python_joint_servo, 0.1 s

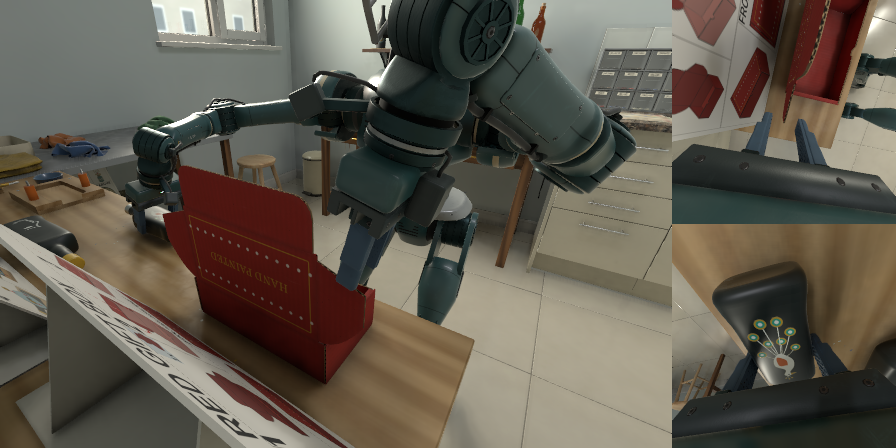R joints 75 64 -78 91 -115 98 -64, 476 -453 793, -1 -34 -94, 100 0 -1, 67. L joints 92 22 -60 52 -95 107 -58, 601 170 974, 2 -25 -97, -100 0 -2, 33. Torso joints 258. Base. Camera 840 294 1155, -75 -48 -45, -54 84 1
right.servo_j([1.305, 1.112, -1.353, 1.588, -1.999, 1.715, -1.123])
right.gripper.move(0.067)
left.servo_j([1.608, 0.385, -1.052, 0.913, -1.659, 1.869, -1.020])
left.gripper.move(0.033)
torso.move(0.258)
base.move(0.000, 0.000, 0.000)

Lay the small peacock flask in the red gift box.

right.servo_j([1.371, 1.108, -1.321, 1.609, -1.972, 1.810, -1.130])
right.gripper.move(0.057)
left.servo_j([1.608, 0.385, -1.052, 0.913, -1.660, 1.868, -1.020])
